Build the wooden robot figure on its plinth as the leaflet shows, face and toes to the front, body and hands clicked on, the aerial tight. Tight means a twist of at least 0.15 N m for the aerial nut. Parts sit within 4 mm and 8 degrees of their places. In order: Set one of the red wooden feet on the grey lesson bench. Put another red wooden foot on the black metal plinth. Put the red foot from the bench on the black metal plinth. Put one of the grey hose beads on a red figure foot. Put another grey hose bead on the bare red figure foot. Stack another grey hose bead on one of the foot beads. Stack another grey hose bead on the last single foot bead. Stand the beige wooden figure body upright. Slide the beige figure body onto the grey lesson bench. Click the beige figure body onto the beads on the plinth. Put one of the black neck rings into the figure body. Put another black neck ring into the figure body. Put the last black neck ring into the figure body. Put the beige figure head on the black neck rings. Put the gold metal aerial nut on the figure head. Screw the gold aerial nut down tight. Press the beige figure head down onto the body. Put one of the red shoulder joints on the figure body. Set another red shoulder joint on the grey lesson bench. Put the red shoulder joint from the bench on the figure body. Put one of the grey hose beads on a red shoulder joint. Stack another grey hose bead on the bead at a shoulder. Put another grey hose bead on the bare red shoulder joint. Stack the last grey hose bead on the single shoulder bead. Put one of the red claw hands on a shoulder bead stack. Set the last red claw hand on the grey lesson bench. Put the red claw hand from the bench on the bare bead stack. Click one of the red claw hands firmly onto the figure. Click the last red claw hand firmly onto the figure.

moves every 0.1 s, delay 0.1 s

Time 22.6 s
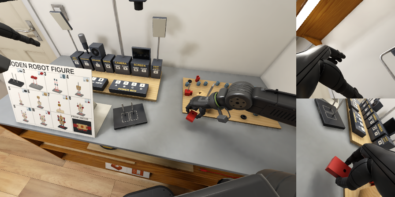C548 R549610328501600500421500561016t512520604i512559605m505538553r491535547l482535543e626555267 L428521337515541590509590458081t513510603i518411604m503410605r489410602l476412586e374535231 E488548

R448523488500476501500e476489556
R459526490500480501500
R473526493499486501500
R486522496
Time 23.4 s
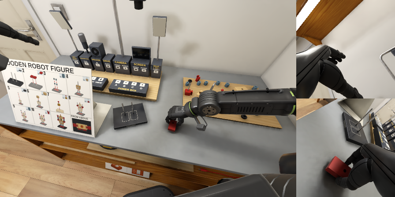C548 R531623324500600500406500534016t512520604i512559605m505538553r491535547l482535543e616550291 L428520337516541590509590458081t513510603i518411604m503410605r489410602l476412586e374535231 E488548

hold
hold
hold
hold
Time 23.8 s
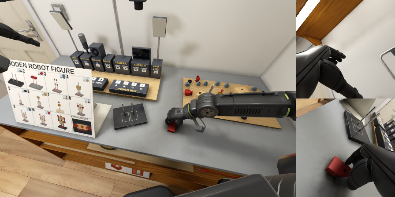C548 R531626324500600500406500534016t512520604i512559605m505538553r491535547l482535543e616553291 L428521337515541590509590458081t513510603i518411604m503410605r489410602l476412586e374535231 E488548

hold
hold
R501500499
hold
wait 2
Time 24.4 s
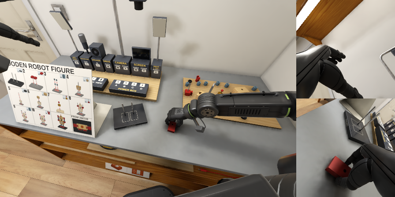C548 R531626324500600500406500534016t512520604i512559605m505538553r491535547l482535543e616553291 L428521337516541590509590458081t513510603i518411604m503410605r489410602l476412586e374535231 E488548

R500500500t500516496i503485496r500501500
Rt500505499i501495499
Rt500499500i500501500r500499500
Ri499501500r500499500
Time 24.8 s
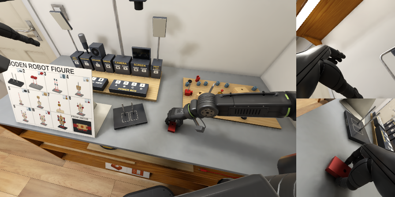C548 R531626324500600500406500534016t512519604i513559605m505538553r491536547l482535543e616553291 L428521337516541590509590458081t513510603i518411604m503410605r489410602l476412586e374535231 E488548

Rt501498500i500502500
Ri500502500
Rt500497500i500503500
Rt500497500i500503500
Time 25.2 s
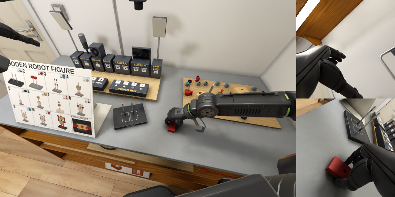C548 R531626324500600500406500534020t513517604i512562605m505538553r491535547l482535543e616553291 L428521337516541590509590458081t513510603i518411604m503410605r489410602l476412586e374535231 E488548

Ri500503500
Rt500499500
R500498499 L499499499
R500491499i500499500 L490499497500499500500
R500483499500501501500m500500501r500500501l500500501 L479499494500497500500
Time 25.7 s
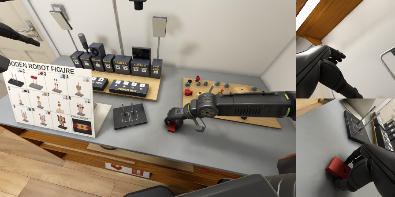C548 R531626324500600500406500534024t512514604i512565605m505538553r491535547l482535543e616553291 L427521337516541590509590458081t513510603i518411604m503410605r489410602l476412586e374535231 E488548

R500476503499504501500m500499505l501498502 L464499490500495500500
R499472508497508501500m500498506r500499505l500498504 L454499488500494500500
R498473514495513502500m500499506r500499504l500499503 L455500489500494500500
R497477518494518503500m500500505 L463500491500495500500
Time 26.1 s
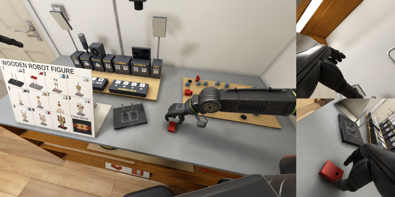C548 R531618326499600498408500539023t512514604i512564605m505536558r492534551l482533546e617551289 L416521335511541591511590458081t513510603i518411604m503410605r489410602l476412586e373541225 E488548

R497480521493521504500r500500502l500500501 L478500494
R498481522493522505500l500500501
R498481522493522505500m500500501r500500502
R499481522493522506500r500500502l501500501
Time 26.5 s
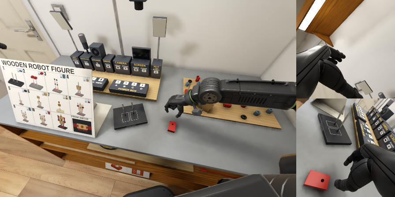C548 R530611333493599491419500559023t512514604i512564605m505536562r492534553l482533548e617550290 L408521333508541591513590458081t513510603i518411604m503410605r489410602l476412586e372545220 E488548

R498481522494522506500l501500501
R498481522495522506500r500500502l500500501e495493506
R498481521495522506500r500500501l500500502e495492506
R499482521495522507500
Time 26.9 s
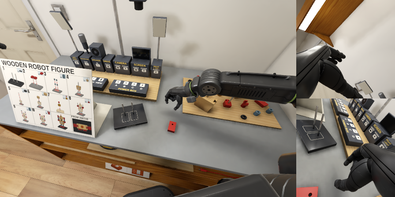C548 R529605340484598487436500577023t512514604i512564605m505536562r492534555l482533549e615548292 L408521333508541591513590459081t513510603i518411604m503410605r489410602l476412586e372546220 E488548

R499482521496522508500
R498481521496522508500
R498481520497522508500
R498482519497521507500
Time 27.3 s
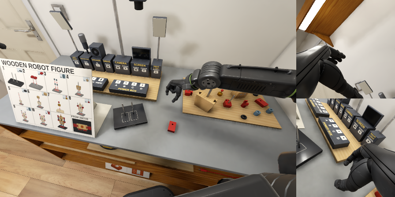C548 R528599347472595487458500591023t512514604i512564605m505536562r492534556l482533550e614546293 L408521333508541591513590459081t513510603i518411604m503410605r489410602l476412586e372546220 E488548

R499485516498518506500
R499488512499514505500
R500493508500509504500
R500496503
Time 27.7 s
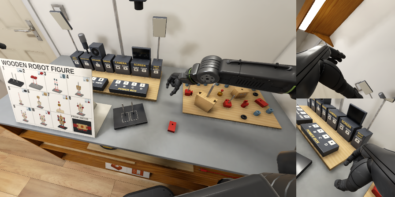C548 R527594353463592491477500597023t512514604i512564605m505536562r492534556l482533550e613546295 L408521333508541591513590459081t513510603i518411604m503410605r489410602l476412586e372545220 E488548

hold
hold
hold
L500499499 B500500495
B501500481
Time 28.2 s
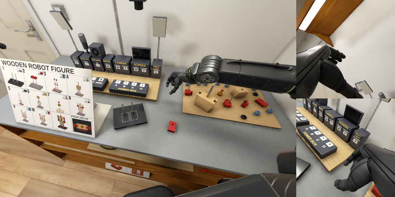C548 R527594354461592492479500598023t512514604i512564605m505536562r492534556l482533550e613546295 L408521333508541591513590459081t513510603i518411604m503410605r489410602l476412586e372546220 E488548

B502501464
B503501454
R501500500 B503501457
B502500472
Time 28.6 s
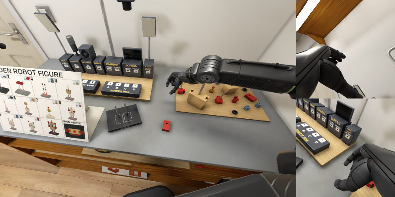C548 R527594354462592492479500598023t512514604i512564605m505536562r492534556l482533550e613546295 L408521333508541591513590459081t513510603i518411604m503410605r489410602l476412586e372545220 E488548

hold
hold
hold
hold
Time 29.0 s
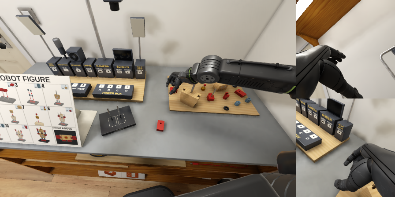C548 R527594354461592492479500598023t512514604i512564605m505536562r492534556l482533550e613546295 L408521333508541591513590459081t513510603i518411604m503410605r489410602l476412586e372546220 E488548

hold
hold
hold
hold
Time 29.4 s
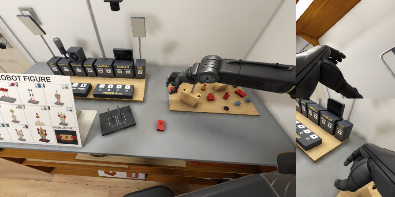C548 R527594354461592492479500598023t512514604i512564605m505536562r492534556l482533550e613546295 L408521333508541591513590458081t513510603i518411604m503410605r489410602l476412586e372545220 E488548

R511500500500503500500t500498500i500502500
R523502502500507500500
R541504505500513500500
R553505507500517500500
R562506508500520500500
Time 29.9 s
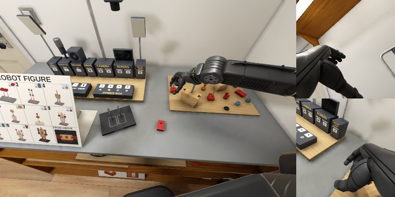C548 R533594355461592494485500599025t512513604i512565605m505536562r492534556l482533550e616547291 L408521333508541591513590458081t513510603i518411604m503410605r489410602l476412586e373545220 E488548

R566507508500521500500
R567507509500521500500
R567507509500521499500
R567507509500521499500
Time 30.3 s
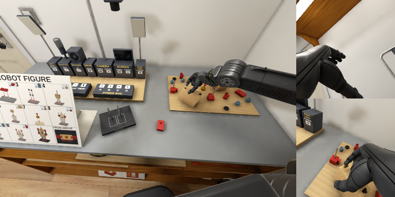C548 R553596358460592503508500600026t512513604i512566605m505536562r492534556l482533550e622550279 L408521333508541591513590459081t513510603i518411604m503410605r489410602l476412586e372545220 E488548

R567507509500522499500
R567507509500522499500
R567507509500522499500
R567507509500521500500
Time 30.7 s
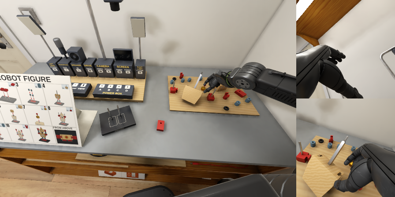C548 R576599361463592513532500595026t512513604i512566605m505536562r492534556l482533550e626552270 L408521333508541591513590459081t513510603i518411604m503410605r489410602l476412586e372545220 E488548

R566507509500521500500
R566507509500521500500
R566507509500522499500e500503495
R566507509500522499500e499503499
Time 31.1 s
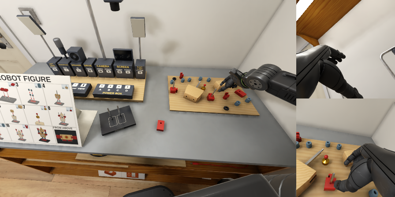C548 R598602365466592521554501584026t512513604i512566605m505536562r492534556l482533550e627553265 L408521333508541591513590459081t513510603i518411604m503410605r489410602l476412586e372545220 E488548

R566507509500522499500e498502503
R566506510501522499500e497500506
R565508510501522499500
R561514509501521499500
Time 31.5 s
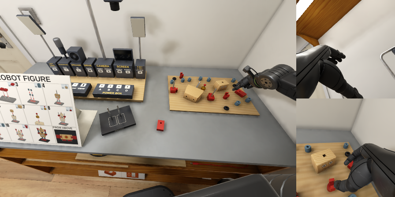C548 R620604368472592528573501569026t512513604i512566605m505536562r492534556l482533550e627553265 L408521333508541591513590459081t513510603i518411604m503410605r489410602l476412586e372545220 E488548

R554521508500520499500
R538526505500515499500
R522525503500510499500
R509518501
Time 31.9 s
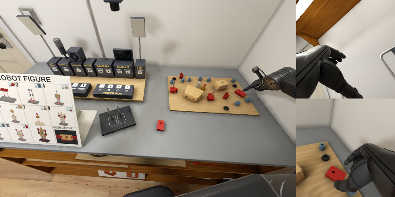C548 R639610371479592534586501551026t512513604i512566605m505536562r492534556l482533550e625553270 L408521333508541591513590458081t513510603i518411604m503410605r489410602l476412586e372545220 E488548

hold
R500502500500501499500
hold
hold
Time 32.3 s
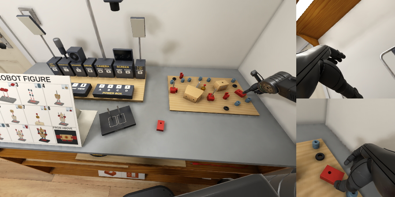C548 R641615371482592534588500547026t512513604i512566605m505536562r492534556l482533550e625553272 L408521333508541591513590458081t513510603i518411604m503410605r489410602l476412586e372545220 E488548

hold
R496504506
R492510512500501500500
R490515515
